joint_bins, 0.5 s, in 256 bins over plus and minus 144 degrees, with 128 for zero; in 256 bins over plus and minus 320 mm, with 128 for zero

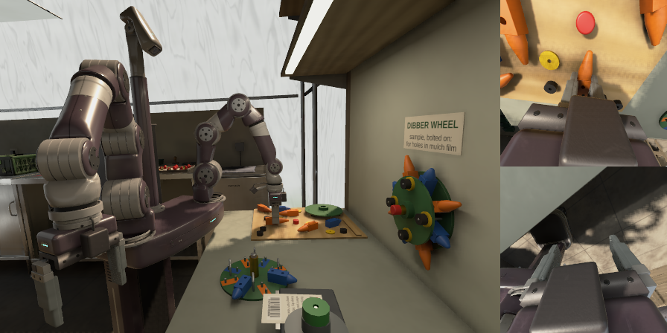R joints 52 -14 34 113 0 47 -52, 230 -401 147, 1 -1 -100, 0 -100 1, 94. L joints 25 4 35 120 0 21 -3, 302 303 33, 0 0 -100, 37 -93 0, 24. Torso joints 615. Base. Camera 637 -619 403, -43 89 -15, 90 43 -4

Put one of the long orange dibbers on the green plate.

128 128 128 128 128 128 128 255 113 122 122 129 128 139 135 0 128 128 128 128
